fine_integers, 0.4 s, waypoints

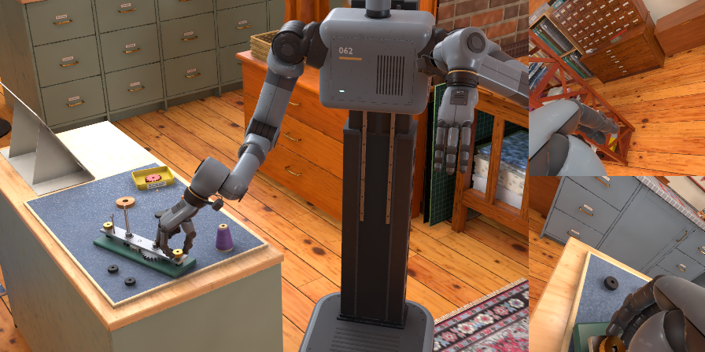R 501 -428 70, 0 2 -100, 51 -86 -1, 19, tips 16 29 123, 25 65 124, 6 64 124, -14 42 56. L 559 217 435, 0 1 -100, -100 1 0, 96, tips 17 13 122, 29 -106 123, 6 -107 125, -18 -107 121. Base. Camera 1977 252 1094, -85 -26 -45, -27 96 -3
50059,-42821,6982,-30158,-8290,-101,1914,1631,2920,12283,2520,6539,12401,560,6429,12376,-1351,4229,5623,55898,21653,43529,-22093,22262,122,9600,1694,1268,12195,2906,-10599,12348,560,-10691,12459,-1799,-10702,12099,0,0,0

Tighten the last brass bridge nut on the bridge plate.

50288,-42816,7134,-31171,-3618,17,504,1671,3206,12231,2517,6358,12396,560,6294,12385,-1332,4194,5691,55945,21585,43518,-22207,22180,53,9600,1694,1268,12195,2906,-10599,12348,560,-10691,12459,-1799,-10702,12099,-4,-9,-4
